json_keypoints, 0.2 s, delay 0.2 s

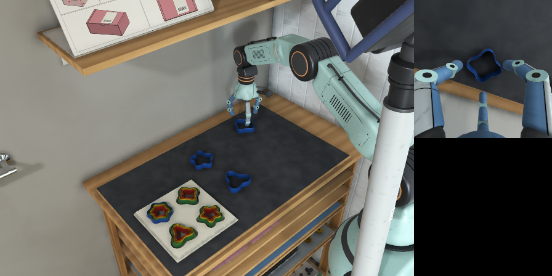R 646 -130 929, 0 0 -100, 8 100 0, 84, tips 0 -50 146, 43 25 147, -43 25 147. Base. Camera -255 777 1823, 61 -49 -62, -64 -77 -3
{"arm": {"points": [646.2, -130.8, 1049.1, 641.4, -182.0, 929.0, 649.8, -78.8, 929.3], "thumb": [0.0, -49.8, 146.5], "index": [43.1, 24.6, 146.6], "middle": [-43.1, 25.1, 147.0]}, "base": [0.0, 0.0, 0.000]}

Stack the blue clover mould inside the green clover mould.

{"arm": {"points": [647.6, -131.9, 1047.8, 642.7, -184.4, 928.1, 651.2, -80.6, 927.5], "thumb": [0.0, -50.1, 146.5], "index": [43.5, 24.7, 146.6], "middle": [-43.4, 25.4, 147.0]}, "base": [0.0, 0.2, 0.000]}
